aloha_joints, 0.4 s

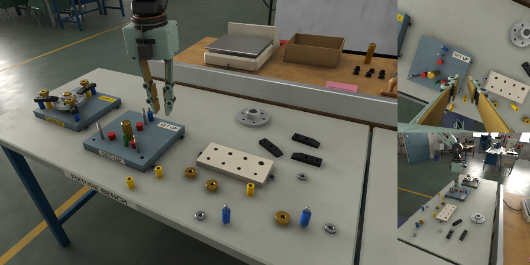R joints -18 43 88 1 48 3, 852 277 163, 1 1 -100, 26 -97 -1, 29. Torso joints 159. Base. Camera 287 -204 579, 69 43 -58, 50 -86 -5
[-0.322, 0.757, 1.536, 0.010, 0.832, 0.057, 0.16, 0.159, 0.000, 0.000, 0.000]

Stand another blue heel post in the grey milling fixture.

[-0.238, 0.671, 1.730, 0.001, 0.739, -0.048, 0.20, 0.159, 0.000, 0.000, 0.000]
